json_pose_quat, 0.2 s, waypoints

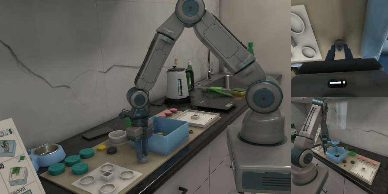R 493 51 39, -1 0 -100, -42 -91 0, 27. Base. Camera 260 975 506, 21 -95 -25, -98 -20 -7
{"arm": {"position": [0.493, 0.051, 0.039], "rotation": [0.001, 0.976, -0.217, -0.004], "gripper": 0.027}, "base": [0.000, 0.000, 0.000]}

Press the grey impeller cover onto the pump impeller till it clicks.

{"arm": {"gripper": 0.000}}
